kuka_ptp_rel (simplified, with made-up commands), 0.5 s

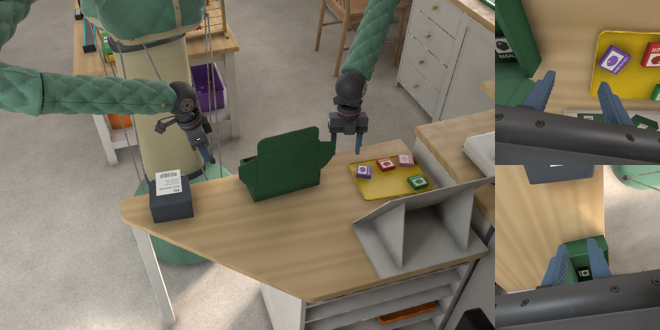R joints 87 34 -121 125 63 -54 16, 532 -25 185, 3 21 -98, -99 13 0, 28. L joints 74 66 -111 112 62 -50 31, 638 388 109, 18 -9 -98, 44 90 -1, 62. Torso joints 818. Camera 1492 -291 1068, -67 28 -69, 42 91 -5

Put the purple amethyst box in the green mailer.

R: PTP_REL {A1 0.01, A2 0.07, A3 -0.01, A4 0.02, A5 0.00, A6 0.04, A7 -0.04}
L: PTP_REL {A1 -1.48, A2 -0.16, A3 -1.33, A4 -8.85, A5 8.39, A6 7.02, A7 -24.04}
